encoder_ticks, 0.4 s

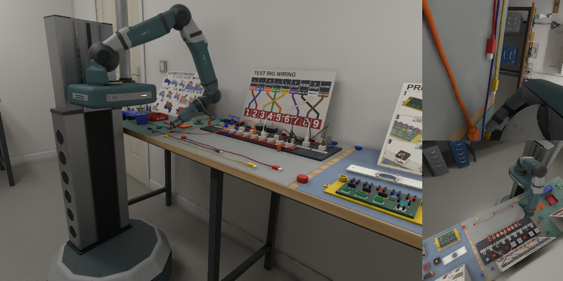R joints -59 55 105 80 117, 181 245 27, -75 -19 -64, 25 -97 0, 12, tips 15 28 125, 16 65 125, 6 44 74. Torso joints 641. Base. Camera 1022 -576 297, -58 77 -27, 79 61 3
1380,2670,3240,2958,3375,12,15,28,125,16,65,125,6,44,74,641,0,0,2048

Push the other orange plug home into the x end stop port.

1381,2698,3225,2943,3376,12,15,28,125,15,65,125,6,44,74,641,0,0,2048
